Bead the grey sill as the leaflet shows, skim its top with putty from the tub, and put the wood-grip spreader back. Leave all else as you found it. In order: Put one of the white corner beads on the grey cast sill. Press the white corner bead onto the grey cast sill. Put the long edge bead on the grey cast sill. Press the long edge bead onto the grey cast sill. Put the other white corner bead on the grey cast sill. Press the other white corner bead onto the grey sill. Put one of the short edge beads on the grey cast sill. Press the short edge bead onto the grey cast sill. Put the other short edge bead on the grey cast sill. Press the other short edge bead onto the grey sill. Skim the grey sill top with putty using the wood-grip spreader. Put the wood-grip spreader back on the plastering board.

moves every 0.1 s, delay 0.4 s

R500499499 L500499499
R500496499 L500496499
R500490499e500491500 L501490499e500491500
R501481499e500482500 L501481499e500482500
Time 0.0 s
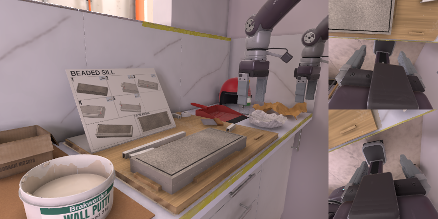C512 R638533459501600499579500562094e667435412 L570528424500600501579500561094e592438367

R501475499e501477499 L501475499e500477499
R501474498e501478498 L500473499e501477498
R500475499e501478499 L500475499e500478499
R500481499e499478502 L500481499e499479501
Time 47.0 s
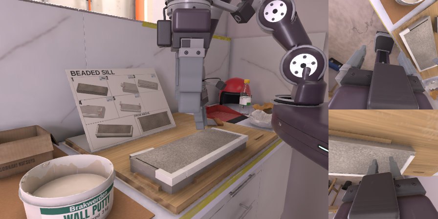C512 R530554433517599496531499595040e549435423 L507513337499600500501500600094e565423319

R456499475499471506500
R456499474499471505500
R456499474498472505500
R458501475497473505500
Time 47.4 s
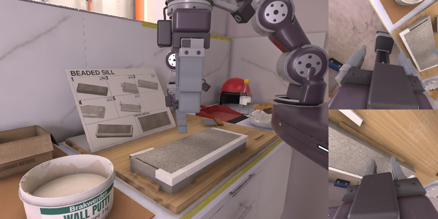C512 R513554425511599501496500600044e544437417 L507513337499600500501500600094e565423319

R463507478497476505500
R471512482498481504500
R482509489499488502500
R492504495
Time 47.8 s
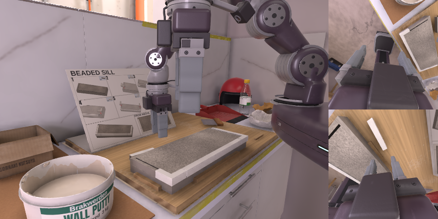C512 R494554415505600502456500590044e537442410 L507513337499600500501500600094e565423319

R499500499499498501500
R501499500
R501499500500500501500
hold
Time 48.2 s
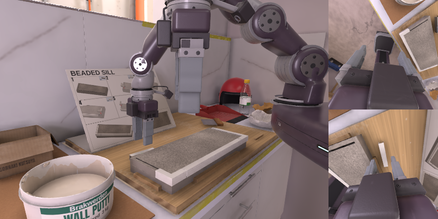C512 R483558409501600500436500577044e531449407 L507513337499600500501500600094e565423319

hold
R502513501500500500484
R503526503
R502524503
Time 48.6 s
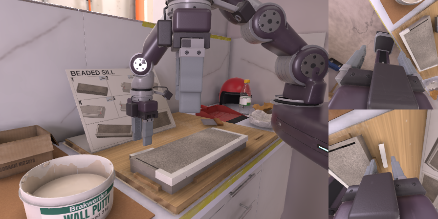C512 R483558409500600500436500577044e530449407 L507513337499600500501500600094e565423319

R501514501
R502506500
R502503499500500501472
hold
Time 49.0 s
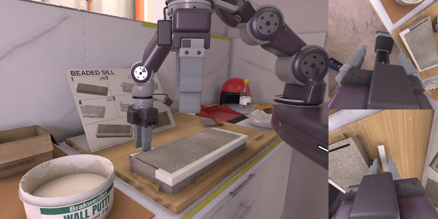C512 R484566410500600500436500577028e527454408 L507513337499600500501500600094e565423319

hold
hold
R501497499500501500500
R502482495500505500500
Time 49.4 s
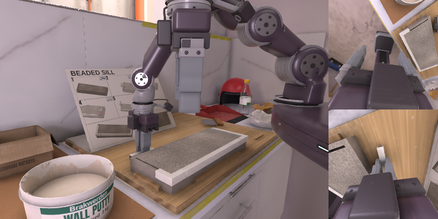C512 R484568410500600500436500577015e527455408 L507513337499600500501500600094e565423319

R504466491500510501500
R505465486500517502500
R506474484500523502500
R505484483501526501500
R505490483501527501500
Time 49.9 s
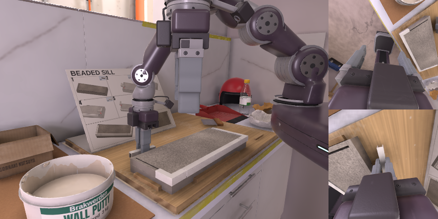C512 R484563409499600500440499580015e528453407 L506513337499600500501500600094e565423319

R505495482501527502500
R506497482501527502500
R507498483502527501500
R506498483502527501500
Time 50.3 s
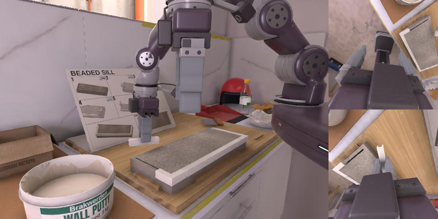C512 R486554402497600503469497595015e534445403 L507513337499600500501500600094e565423319

R506499482502527501500
R506500482502527501500
R507500483502527500500
R507500484501526500500
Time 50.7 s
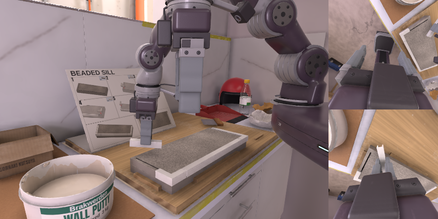C512 R488553395497600507509493599015e536444397 L507513337499600500501500600094e565423319

R507501484501526500500
R507501485502524500500
R505500490501516500500
hold
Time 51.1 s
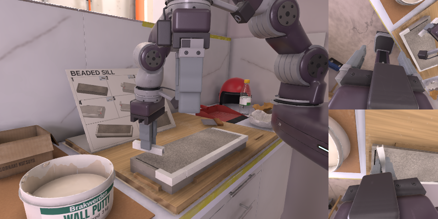C512 R490553387500599512550490586015e536445391 L507513337499600500501500600094e565423319

R501499500500502500500
hold
hold
hold
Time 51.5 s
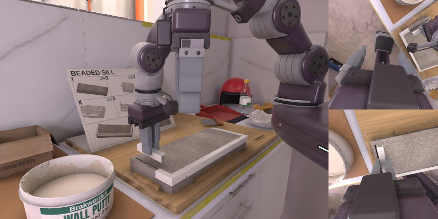C512 R491553382503599513569488571015e536446388 L507513337499600500501500600094e565423319

hold
hold
R502499501
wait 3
R493503491
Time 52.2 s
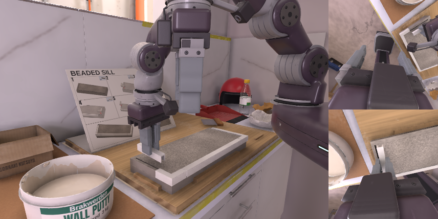C512 R491553383503599514570488571015e536446388 L507513337499600500501500600094e565423319

R486507484501499500500
R488507488
R496506495
R501504500
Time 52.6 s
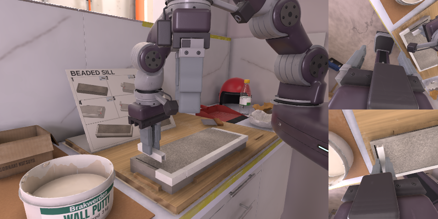C512 R491554382504599514570488571015e536446388 L507513337499600500501500600094e565423319

R502502501
R503501501
R504500502
R504500502
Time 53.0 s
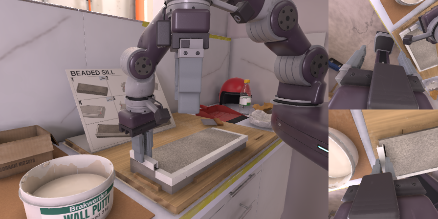C512 R487557378504599515569487571015e532451385 L506513337499600500501500600094e565423319

R505500502
R506501500
R506501499500499500500
R505502499497499500500
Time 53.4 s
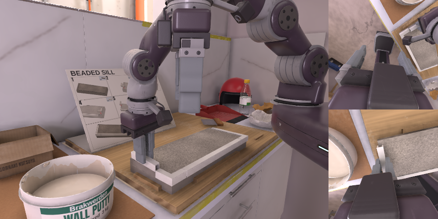C512 R488557379503599514569488571015e533451385 L507513337499600500501500600094e565423319

R504503500493500500500
R504504501491500501500
R503504501491500501500
R503504501495500500500
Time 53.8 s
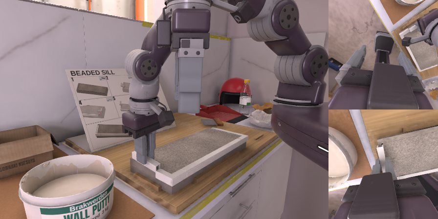C512 R488558378501599514569489571015e533450385 L507513337499600500501500600094e565423319

R503504501
hold
R503502501
hold
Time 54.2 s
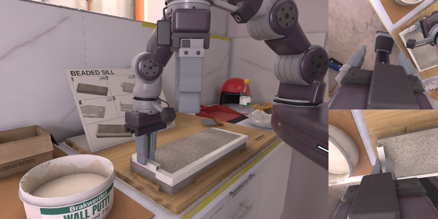C512 R488559379499600501570500572015e533448389 L507513337499600500501500600094e565423319

hold
R503500501500500499510
hold
hold
hold
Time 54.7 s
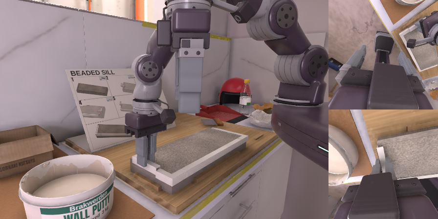C512 R488560379499600501570500572015e533449389 L507513337499600500501500600094e565423319

R500499500
R500494500
R502489501
R507491506
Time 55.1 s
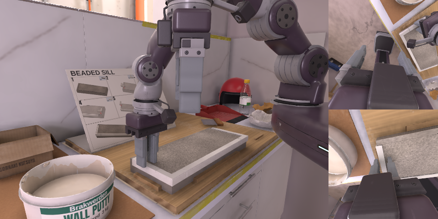C512 R489560379500600501570500572025e533449389 L507513337499600500501500600094e565423319

R511498511
R508505509
R503508504
R501506501
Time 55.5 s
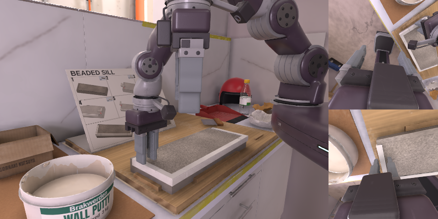C512 R489558379500600501570500572025e534448389 L507513337499600500501500600094e565423319

hold
hold
R508487513499494500500
R516477527500488500500
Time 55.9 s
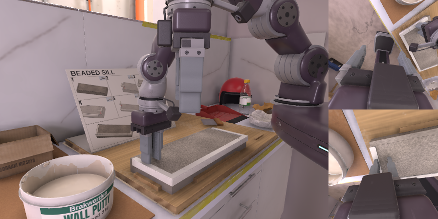C512 R492560382500600501569499572025e534448391 L507513337499600500501500600094e565423319

R523481540500481500500
R527492547501477500507
R529498550501474500500
R529500550501474500506
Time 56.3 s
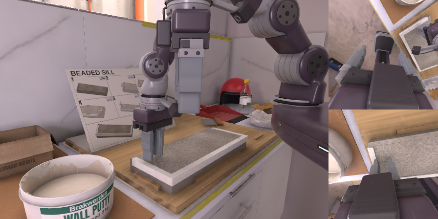C512 R494557386500600500565500576025e535446392 L506513337499600500501500600094e565423319

R530500551501474499500
R530499552501474499505
R530499551502473499500e511493530
R530499551502473500505e511494530
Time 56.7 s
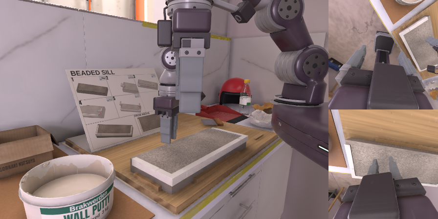C512 R505554404499600499537501593038e542438403 L507513337499600500501500600094e565423319

R530500551502474500500e512496531
R531500551502474499506
R530499550502474499500
R531499551502474499504
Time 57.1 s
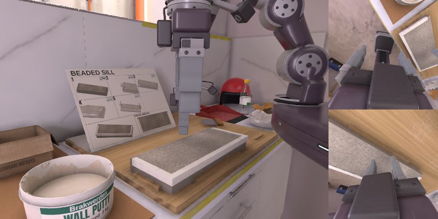C512 R519553428499600499494501600048e549433418 L507513337499600500501500600094e565422319

R531499551502474499500
R530499551502474499500
R530499551502473499500
R530499550502474499500
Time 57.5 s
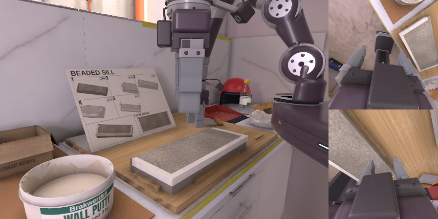C512 R530554446499600499462501592058e554433428 L507513337499600500501500600094e565422319

R530499550501474499500
R530499550501474499500
R531499550502474499500
R530499550502474499500
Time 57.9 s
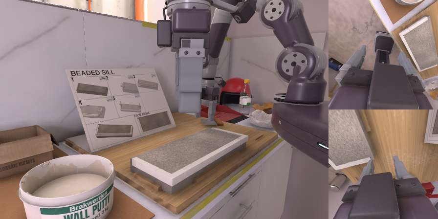C512 R544554469499600499427500568058e565435443 L507513337499600500501500600094e564422319

R530500550502474499500
R529502548501475499500
R524508540501479500500
R518514529501484500500
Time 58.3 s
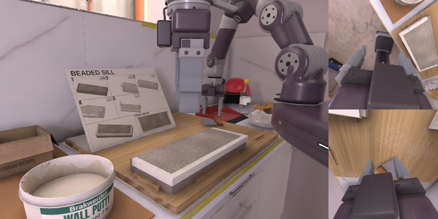C512 R557554490499600499407500536058e573439454 L507513338499600500501500600094e564422319

R511511517502491499500
R505504507502496499500
R502500501501499500500
hold
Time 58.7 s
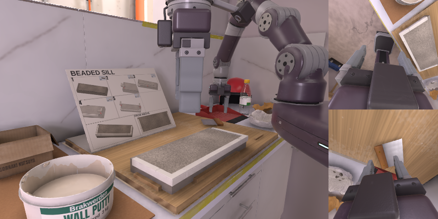C512 R566557505499600499400499509058e578444462 L507513338499600500501500600094e565422319

hold
hold
hold
hold
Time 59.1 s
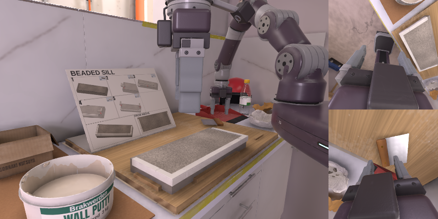C512 R568559508500600500400500503058e579447465 L507513337499600500501500600094e565422319

R500499498
hold
hold
hold
R500512497500500500486
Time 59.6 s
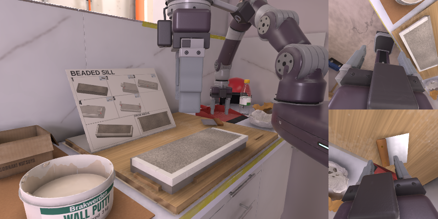C512 R568559508500600500400500503058e579447465 L507513337499600500501500600094e565422319

R499524496
R499523497
R500514499
R501507499
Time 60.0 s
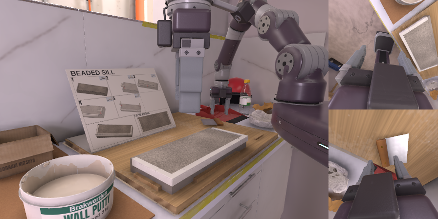C512 R568561508500600500400500503044e578449466 L507513337499600500501500600094e565422319

R501504498500500500460
R501502498500500500460
R501501499500500500490
R500501499500500500490
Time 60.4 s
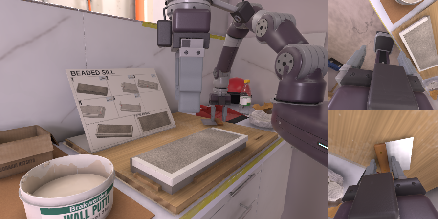C512 R567568507500600500400500503044e577453468 L507513338499600500501500600094e565422319

R500497498500500500490
R497478494500502500500
R493458489501504500500
R487452478500508500500
R480458468499512500500
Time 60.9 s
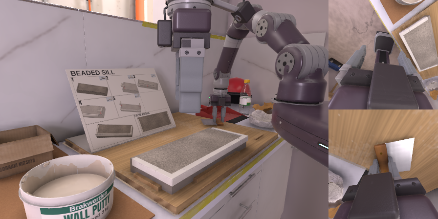C512 R567569507500600499400500503029e577454469 L507513337499600500501500600094e565422319

R473472461499516500500
R469484457499518501500
R467491454499519501500
R467494453499519501500
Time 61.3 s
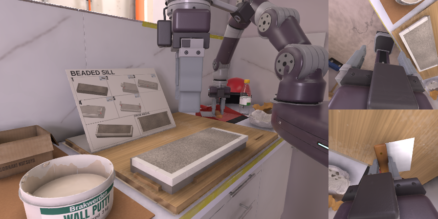C512 R564556503500600501400500509029e577443461 L507513338499600500501500600094e565422319

R467495452499519501500
R467494452499519501500
R468494451499519501500
R468495451498519501500
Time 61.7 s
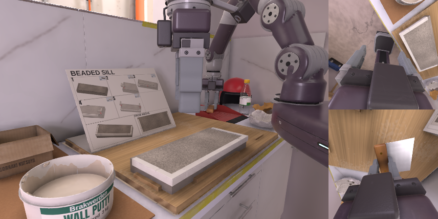C512 R551548486500600501406500533029e571435448 L507513337499600500501500600094e565422319

R468495453498519501500
R467494452499519501500
R467494452499519501500
R468494452498519501500
